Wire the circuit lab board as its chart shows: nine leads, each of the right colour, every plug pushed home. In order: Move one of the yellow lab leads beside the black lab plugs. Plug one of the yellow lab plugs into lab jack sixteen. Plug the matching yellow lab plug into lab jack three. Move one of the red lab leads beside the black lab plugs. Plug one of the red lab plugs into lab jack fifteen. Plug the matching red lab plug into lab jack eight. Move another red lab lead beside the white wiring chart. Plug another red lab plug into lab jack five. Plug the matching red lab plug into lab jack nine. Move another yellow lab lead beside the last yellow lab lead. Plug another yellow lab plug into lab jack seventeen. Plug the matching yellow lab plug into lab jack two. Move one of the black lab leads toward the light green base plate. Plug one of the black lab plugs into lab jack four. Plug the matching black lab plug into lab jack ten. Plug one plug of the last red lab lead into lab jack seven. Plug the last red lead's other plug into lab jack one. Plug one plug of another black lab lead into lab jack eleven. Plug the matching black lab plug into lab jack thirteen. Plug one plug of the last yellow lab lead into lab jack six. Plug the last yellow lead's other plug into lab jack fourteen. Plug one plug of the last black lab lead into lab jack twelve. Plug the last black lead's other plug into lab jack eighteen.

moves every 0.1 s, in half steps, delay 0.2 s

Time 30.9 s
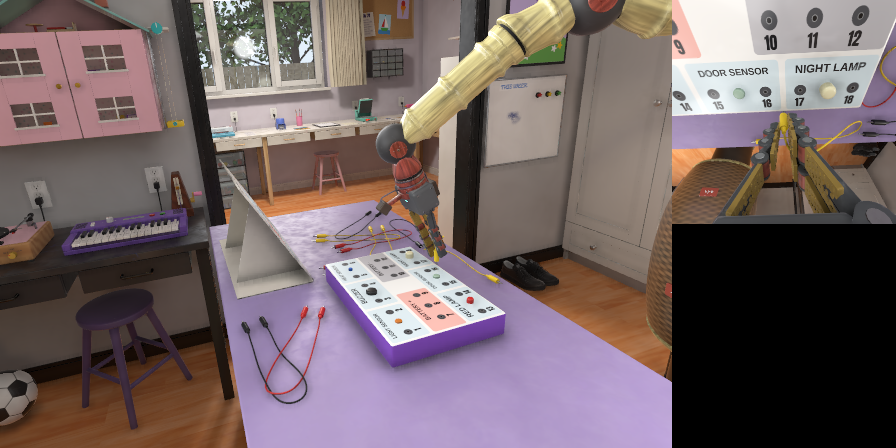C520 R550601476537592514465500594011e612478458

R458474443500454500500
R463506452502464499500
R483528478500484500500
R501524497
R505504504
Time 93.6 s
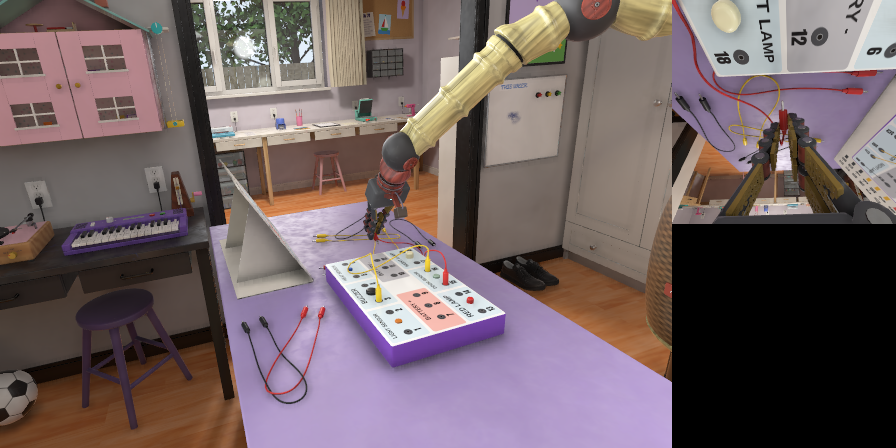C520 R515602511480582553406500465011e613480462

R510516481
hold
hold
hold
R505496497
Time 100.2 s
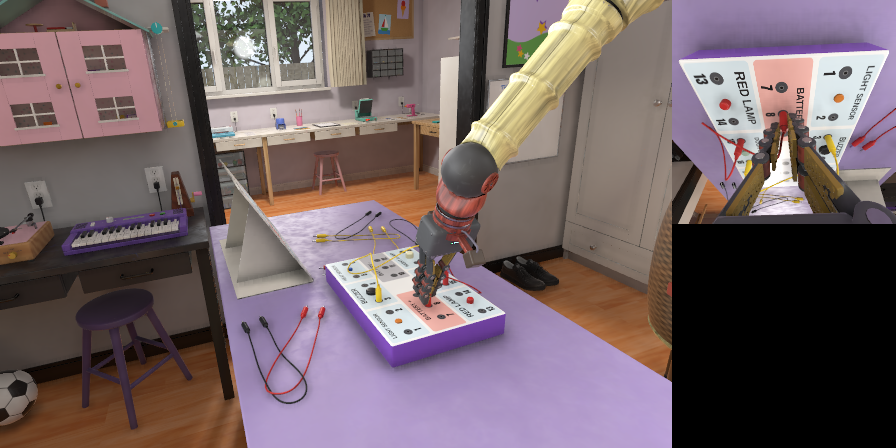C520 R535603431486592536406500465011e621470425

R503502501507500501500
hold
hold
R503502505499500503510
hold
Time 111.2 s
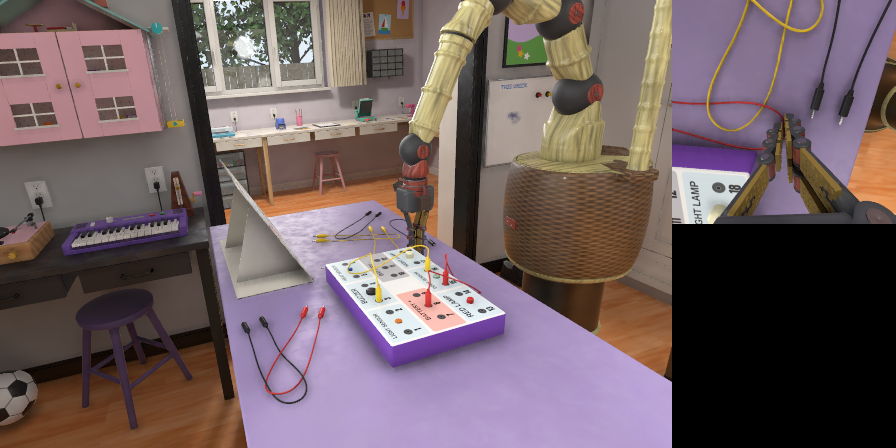C520 R544619517500600500588500547002e593460536

R498464501
R494434501
R485410502
R474400499
R464398497
R454404496
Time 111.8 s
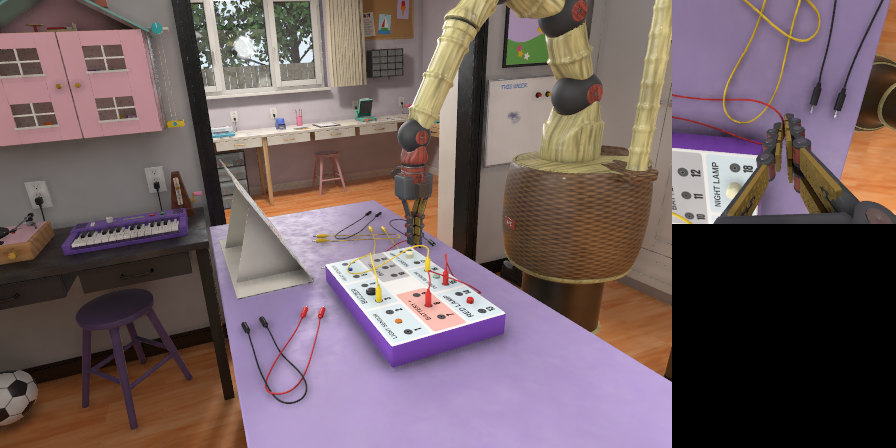C520 R542608517499600500588501547002e598453539

R444408495
R439412493
R434416494
R434416494
R439412493
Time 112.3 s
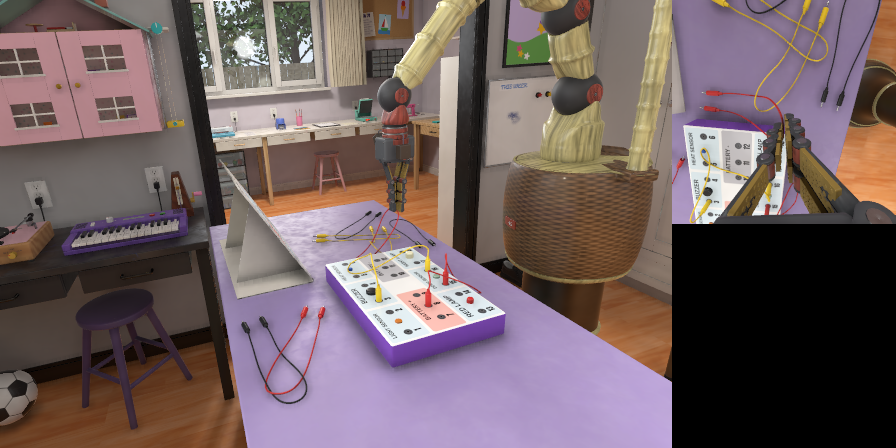C520 R528583515500600500588500547002e603444542

R451408495
R469404499
R487404501
R497404502
R501414502
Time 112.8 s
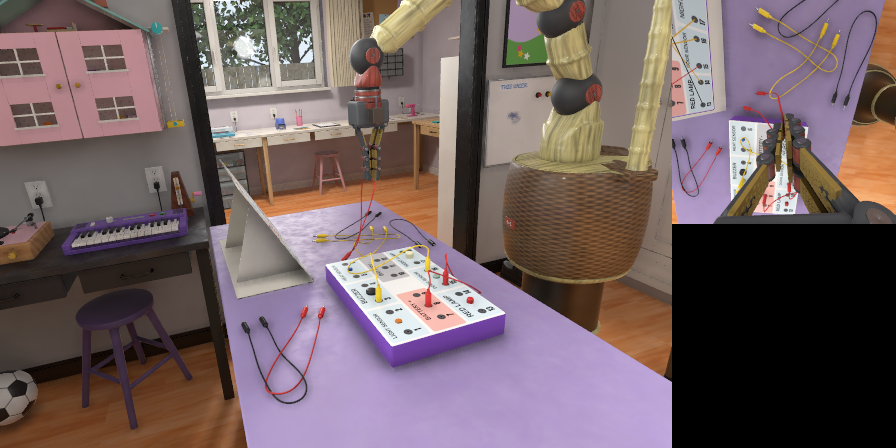C520 R514560513500600500588500547002e603441543

R502434503
R502460503
hold
R501494502
hold
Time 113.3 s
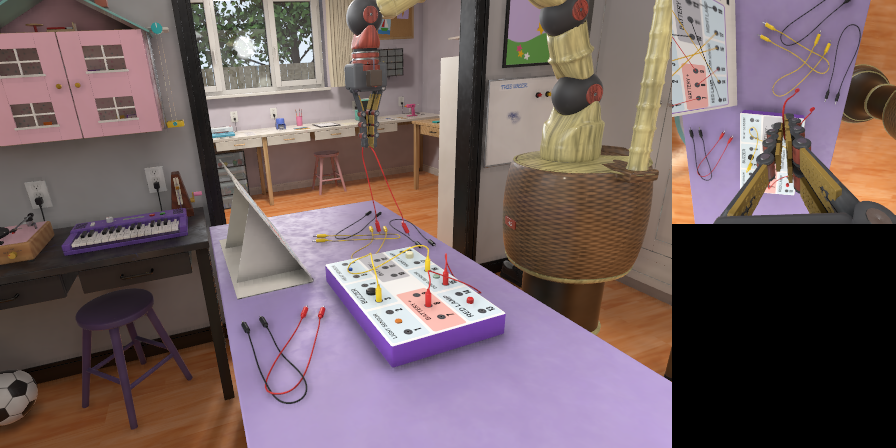C520 R513541513500600500588500547002e608436545

hold
hold
hold
hold
hold
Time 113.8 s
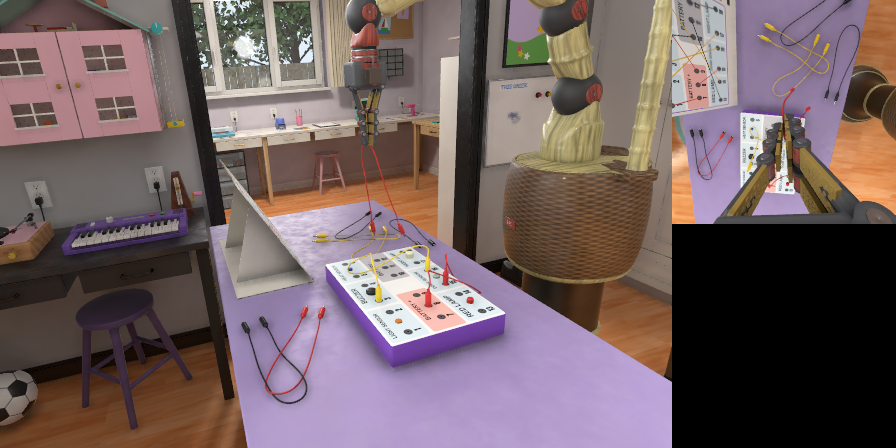C520 R513541513500600500588500547002e608436545

R504496502
hold
hold
hold
hold
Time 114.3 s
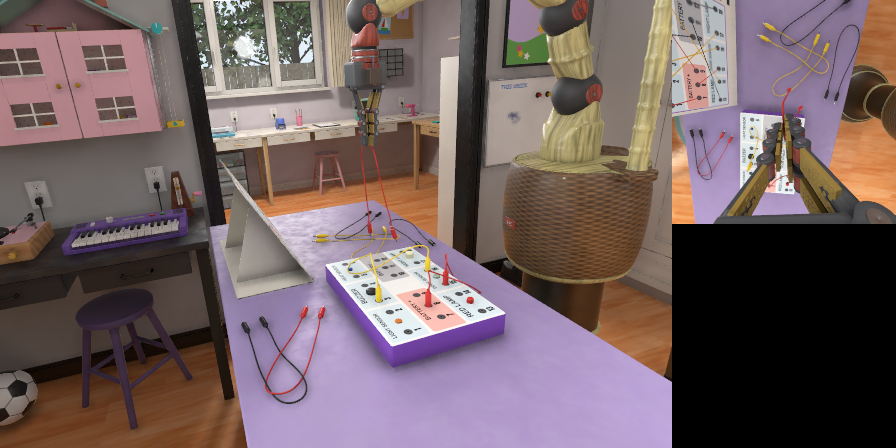C520 R513541513500600500588500547002e608436545

hold
hold
hold
hold
hold
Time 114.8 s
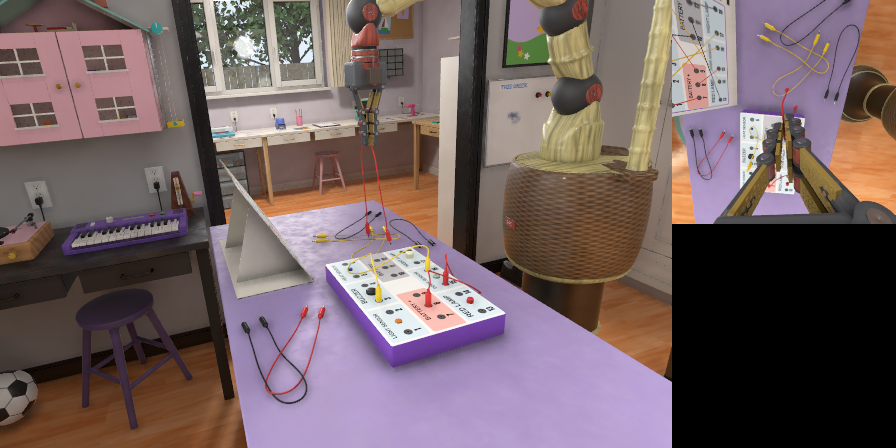C520 R513540513500600500588500547002e608436545

hold
hold
hold
hold
hold
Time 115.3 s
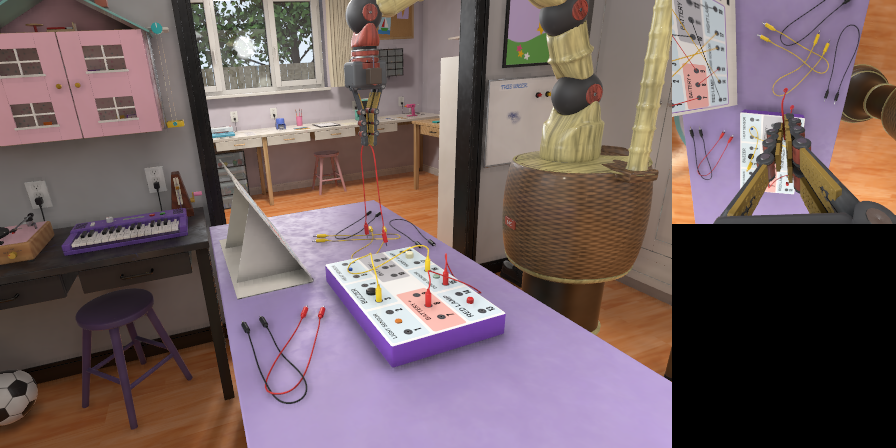C520 R513540513500600500588500547002e608436545

hold
hold
hold
hold
hold
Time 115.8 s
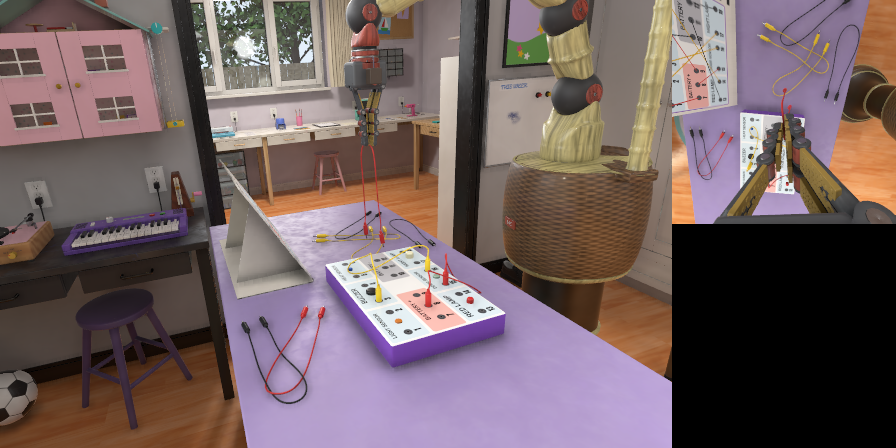C520 R513540513500600500588500547002e608436545

hold
hold
hold
hold
hold
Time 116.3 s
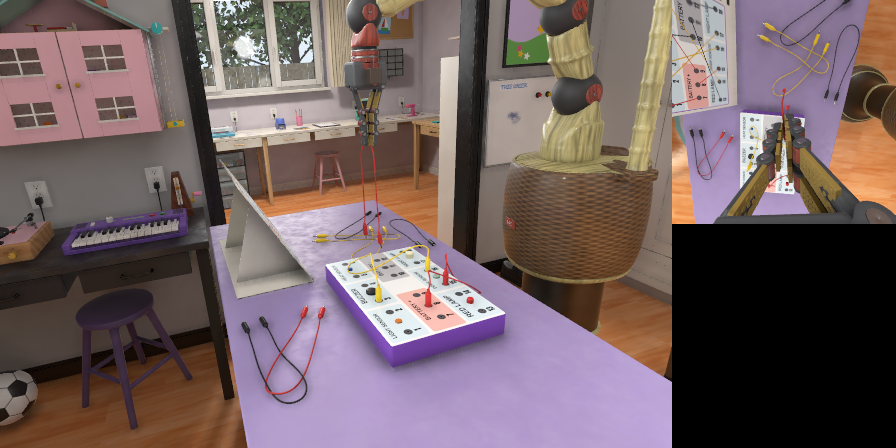C520 R513540513500600500588500547002e608436545

hold
hold
hold
hold
hold
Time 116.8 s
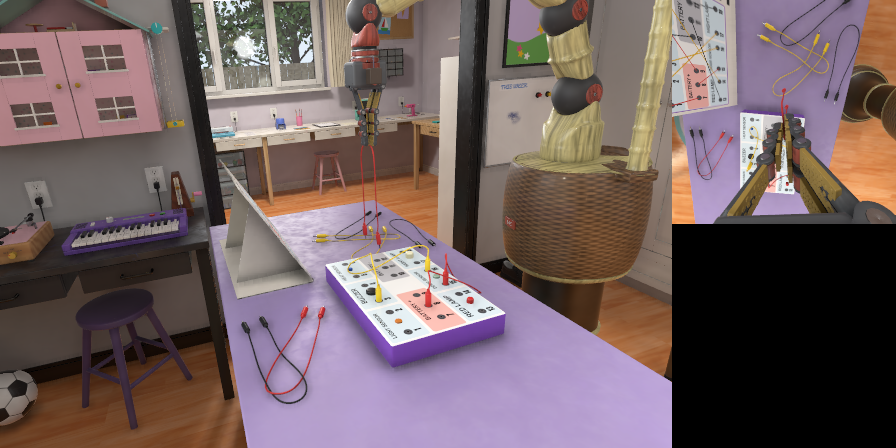C520 R513540513500600500588500547002e608436545

hold
hold
hold
hold
hold
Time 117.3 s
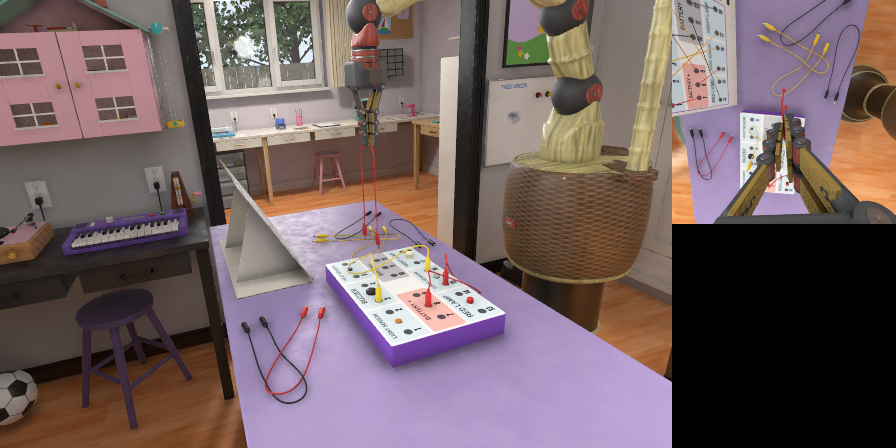C520 R513540513500600500588500547002e608436545

R502482503
R502464503500502500500
R502446503
R501440502500504500500
R495444496500516500500
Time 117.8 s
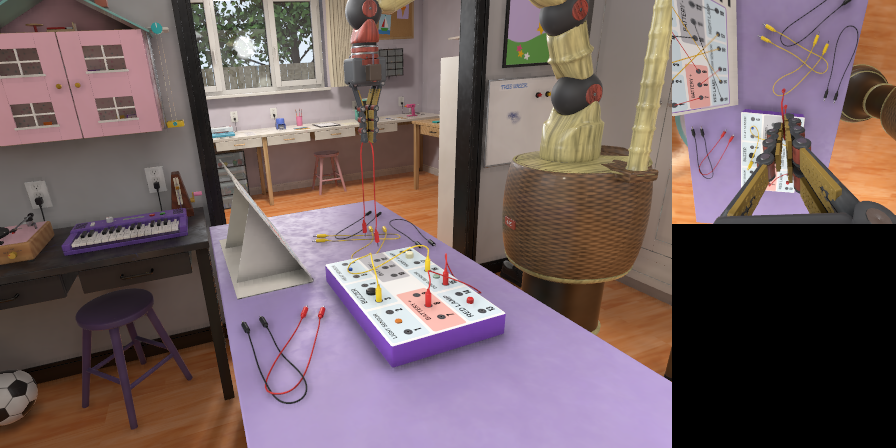C520 R513539513500600500588500547002e609435545

R488452491500530500500
R484454488500538500500
R483450487500540500500
R482452485499546498500
R478454482498556501500
